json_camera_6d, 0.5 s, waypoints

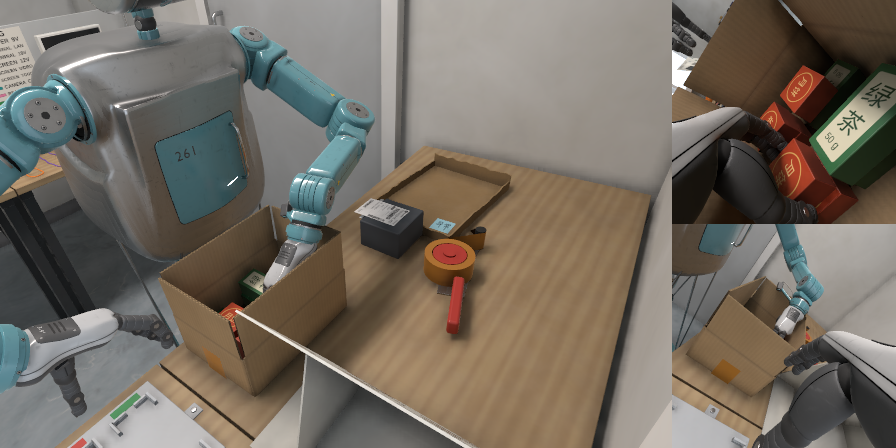R -274 186 534, 17 71 68, 66 -60 46, 96, tips 15 -12 123, 21 106 124, 4 106 125. L -82 161 789, 17 85 49, 59 -49 64, 63, tips 15 -7 125, 22 -85 126, 4 -85 126. Base. Camera 645, -6 -82 -57
{"right": {"position": [-0.274, 0.186, 0.534], "rotation": [-0.731, -0.368, 0.575, 0.660, -0.596, 0.457], "gripper": 0.096, "thumb": [0.015, -0.012, 0.123], "index": [0.021, 0.106, 0.124], "middle": [0.004, 0.106, 0.125]}, "left": {"position": [-0.082, 0.161, 0.789], "rotation": [-0.785, -0.183, 0.591, 0.595, -0.486, 0.640], "gripper": 0.063, "thumb": [0.015, -0.007, 0.125], "index": [0.022, -0.085, 0.126], "middle": [0.004, -0.085, 0.126]}, "base": [0.000, 0.000, 0.000]}

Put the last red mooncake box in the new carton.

{"right": {"position": [-0.274, 0.186, 0.534], "rotation": [-0.731, -0.368, 0.575, 0.660, -0.596, 0.457], "gripper": 0.096, "thumb": [0.015, -0.013, 0.123], "index": [0.021, 0.106, 0.124], "middle": [0.004, 0.106, 0.125]}, "left": {"position": [-0.084, 0.142, 0.776], "rotation": [-0.785, -0.183, 0.591, 0.595, -0.486, 0.640], "gripper": 0.065, "thumb": [0.015, -0.006, 0.125], "index": [0.021, -0.086, 0.126], "middle": [0.004, -0.087, 0.126]}, "base": [0.000, 0.000, 0.000]}
